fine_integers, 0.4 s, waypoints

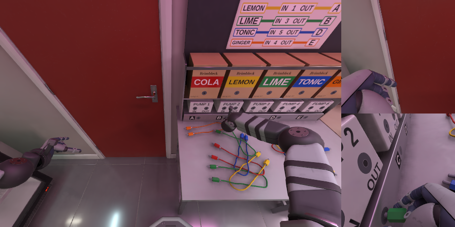R 683 -357 48, 86 13 -49, -10 -90 -42, 17, tips 12 21 104, 13 63 106, 5 37 60, -8 32 51. L 407 408 192, 53 -37 -77, -58 -82 0, 61, tips 13 11 103, 13 -89 104, 5 -37 63, -9 -34 56. Base. Head 0 45. Camera 135 2 648, 71 0 -71, 0 -100 0
68302,-35740,4794,-24238,4223,-13720,1664,1164,2079,10427,1308,6342,10568,519,3664,6049,-844,3204,5138,40740,40831,19170,26454,-8386,9643,6079,1266,1062,10321,1281,-8895,10378,505,-3659,6265,-863,-3390,5558,0,0,0,12,7851

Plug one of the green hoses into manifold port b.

66691,-36122,3996,-24207,3076,-13230,1410,1264,1879,10427,1195,5544,10464,517,3651,6450,-838,3547,6006,40746,40767,19205,26466,-8402,9641,6104,1260,1029,10332,1307,-8911,10423,507,-3649,6280,-861,-3348,5599,-26,5,-9,13,7851
